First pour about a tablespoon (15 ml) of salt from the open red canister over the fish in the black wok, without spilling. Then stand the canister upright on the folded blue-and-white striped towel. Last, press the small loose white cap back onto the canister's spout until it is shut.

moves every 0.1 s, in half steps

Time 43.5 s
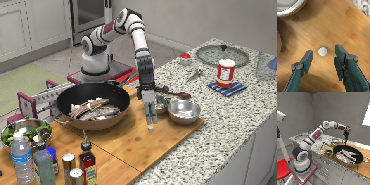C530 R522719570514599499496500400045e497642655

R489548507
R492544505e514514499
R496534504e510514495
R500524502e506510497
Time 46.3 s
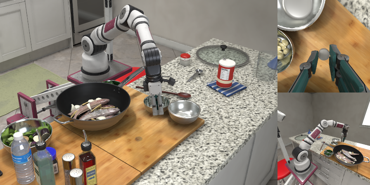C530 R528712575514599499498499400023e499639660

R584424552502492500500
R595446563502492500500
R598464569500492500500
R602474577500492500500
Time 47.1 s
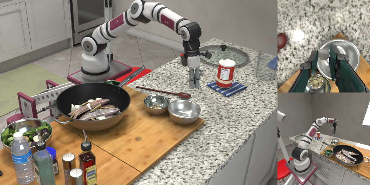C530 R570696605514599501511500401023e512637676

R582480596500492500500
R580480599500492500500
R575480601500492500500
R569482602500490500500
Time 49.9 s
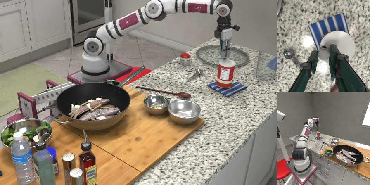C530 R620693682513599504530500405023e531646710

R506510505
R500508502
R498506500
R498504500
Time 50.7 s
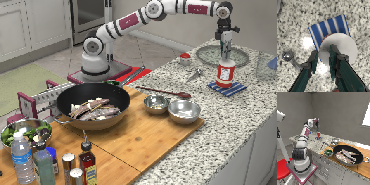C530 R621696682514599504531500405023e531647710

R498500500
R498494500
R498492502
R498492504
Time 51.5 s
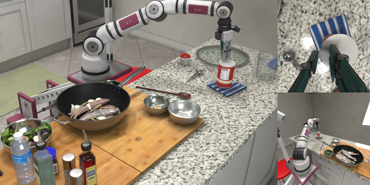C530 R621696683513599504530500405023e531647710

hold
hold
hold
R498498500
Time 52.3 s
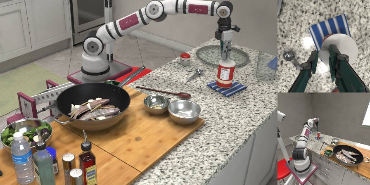C530 R621696683513599504530500405023e531647710

R496500500
R496502500
R498502500
hold
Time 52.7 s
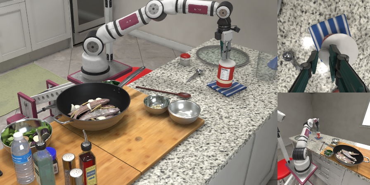C530 R621696683513599504530500405023e531647710

hold
R496498500
R496492500
R498492500
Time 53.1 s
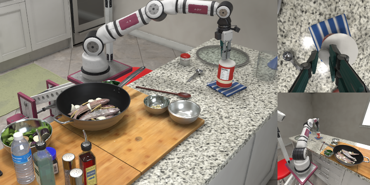C530 R621696683513599504530500405023e531647710

hold
R498498498
R498500498
R498502500
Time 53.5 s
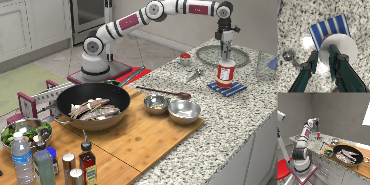C530 R621696683513599504530500405023e531647710

R498502500
hold
hold
R496498500
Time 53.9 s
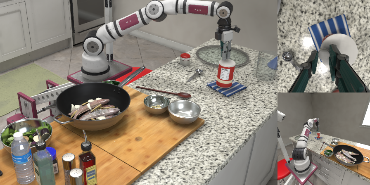C530 R621696683513599504531500405023e531647710

R496494500
R496492502
R496494504
R496496504
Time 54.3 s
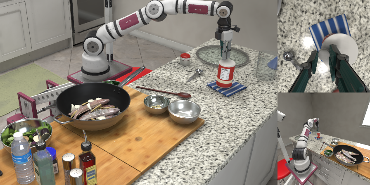C530 R621696683513599504530500405023e531647710

R498500502
R498502500
R498504500
hold
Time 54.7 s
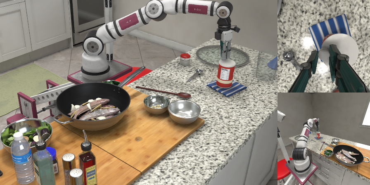C530 R621696683513599504530500405023e531647711

hold
R498498500
R498492500
hold
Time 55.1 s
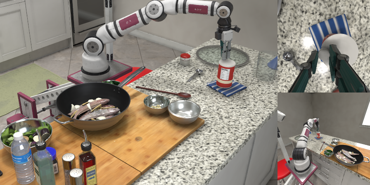C530 R621696683513599504530500405023e531647710

R498492498
R498496498
R496500498
R496502500
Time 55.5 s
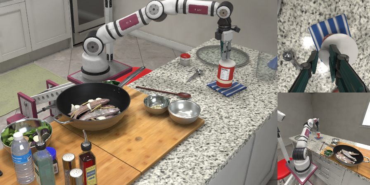C530 R621696683513599504530500405023e531647710

R498502500
hold
hold
R498496500
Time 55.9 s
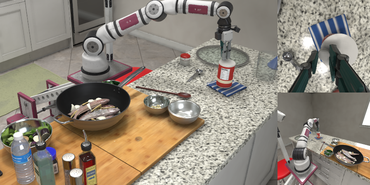C530 R621696683513599504530500405023e531647710

R498492500
R498492502
hold
R498498502
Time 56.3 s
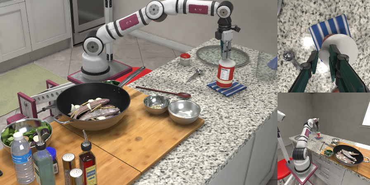C530 R621696683513599504530500405023e531647710

R498500500
R498502500
R496502500
hold
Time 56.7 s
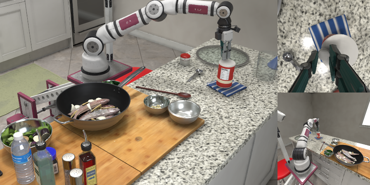C530 R621696683514599504530500405023e531647710

hold
R498498500
R498494500
hold
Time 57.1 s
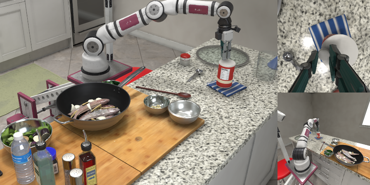C530 R621696683513599504530500405023e531648710

R496494498
R496496498
R498500498
R498502500
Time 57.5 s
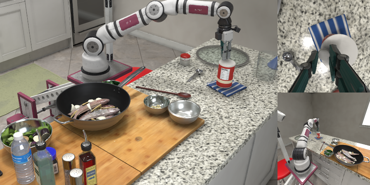C530 R621696683513599504530500405023e531648710

R498504500
hold
hold
hold
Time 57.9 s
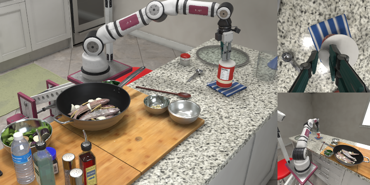C530 R621697683513599504530500405023e532648710

hold
hold
hold
R496494502
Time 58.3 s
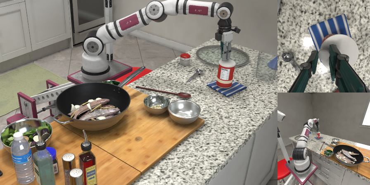C530 R621697683513599504530500405023e532648710

hold
hold
R498498500
hold
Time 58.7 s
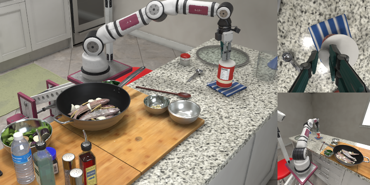C530 R621697683513599504530500405023e531647710

R498500500
R496502500
R496504500
R498506500
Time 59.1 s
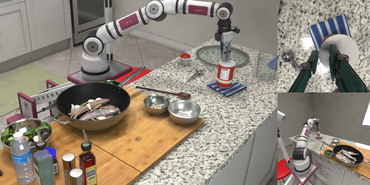C530 R621697683514599504530500405023e531647710

R498508500
R498512502
hold
hold
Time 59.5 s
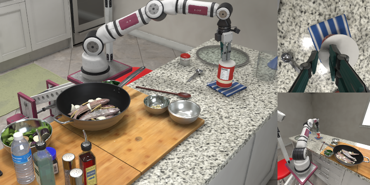C530 R621698683514599504530499405023e531647711

hold
R498504500
R496498500502500502520
hold
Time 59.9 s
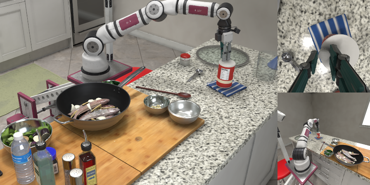C530 R621698683513599504531500405031e531647710

hold
R498498500
R498492502
R496474502500500498500
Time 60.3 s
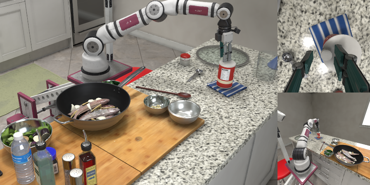C530 R621698683513599504530500405043e532648710

R490452501500500496540
R476436504503500492540e472454518
R459428508505500486540
R445428513506500482540
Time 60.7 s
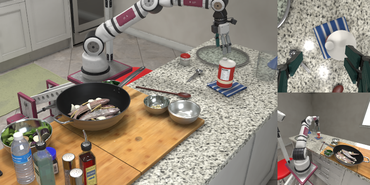C530 R616684684521598507530500405089e525638714

R434436514506500480538
R443450513506500482500
R455462508503500486500
R476480504503500492500
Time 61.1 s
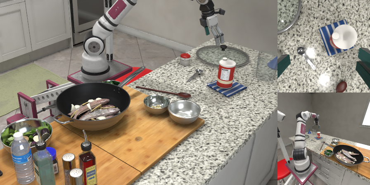C530 R605675687532594510530500405120e508620720

hold
R498496500
hold
hold
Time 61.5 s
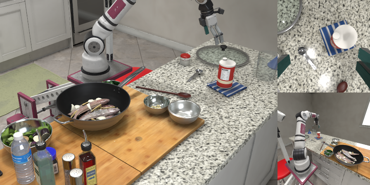C530 R605675687533594511531500405120e506619720

hold
hold
hold
hold
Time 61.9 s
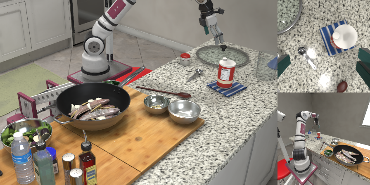C530 R605675687533594511531500405120e506619720

hold
hold
hold
hold
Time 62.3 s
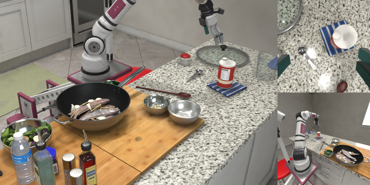C530 R605675687533594511531500405120e506619720

hold
hold
hold
hold
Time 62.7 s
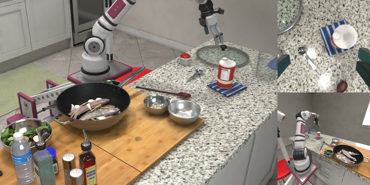C530 R605675687533594511531500405120e506619720

done
